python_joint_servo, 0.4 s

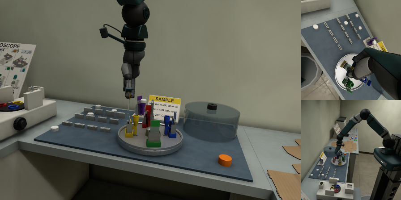R joints 36 46 100 32 -32, 440 -280 153, -57 2 -82, 82 -6 -57, 0, tips 16 46 117, 21 42 64, 5 45 116. Torso joints 827. Base. Camera -186 -270 313, 96 -12 -26, -10 -99 7
arm.servo_j([0.624, 0.797, 1.748, 0.555, -0.566])
arm.gripper.move(0.000)
arm.move_thumb(0.016, 0.046, 0.117)
arm.move_index(0.021, 0.042, 0.064)
arm.move_middle(0.005, 0.045, 0.116)
torso.move(0.827)
base.move(0.000, 0.000, 0.000)

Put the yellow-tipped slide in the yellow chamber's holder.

arm.servo_j([0.626, 0.829, 1.746, 0.526, -0.569])
arm.move_thumb(0.003, 0.048, 0.115)
arm.move_middle(0.005, 0.041, 0.112)
